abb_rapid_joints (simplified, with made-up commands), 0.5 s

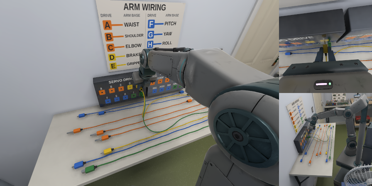R joints -31 2 -8 100 2 48 -2, 526 208 134, 45 21 -87, 43 -91 0, 15. Torso joints 356. Base. Head 6 36. Camera 11 159 464, 81 9 -58, 11 -99 0
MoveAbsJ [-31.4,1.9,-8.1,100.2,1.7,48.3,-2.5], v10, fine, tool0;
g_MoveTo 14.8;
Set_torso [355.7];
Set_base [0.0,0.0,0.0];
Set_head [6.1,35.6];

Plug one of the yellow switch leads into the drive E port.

MoveAbsJ [-31.1,5.6,-8.0,96.1,2.3,48.4,-2.9], v40, fine, tool0;
g_MoveTo 0.0;
Set_base [-0.1,0.0,0.0];
